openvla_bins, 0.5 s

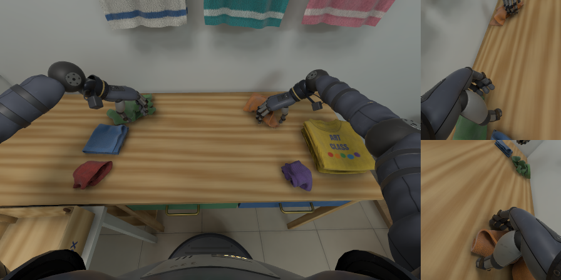R 260 -84 747, -2 58 81, -100 -3 -1, 78, tips 15 0 124, 21 93 125, 4 93 125, -13 94 121, -28 94 107. L -267 -88 621, 0 59 81, -76 52 -38, 42, tips 15 -18 125, 21 -76 125, 4 -75 125, -13 -77 122, -28 -78 109. Base. Head 0 54. Camera 1356, 0 -58 -81

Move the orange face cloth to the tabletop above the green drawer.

128 129 129 128 128 128 200 128 130 128 128 126 128 128 126 128 128 126 128 128 127 128 128 128 128 128 128 128 111 128 128 128 128 128 128 128 128 128 128 128 128 128 128 128 128 128 128 128 128
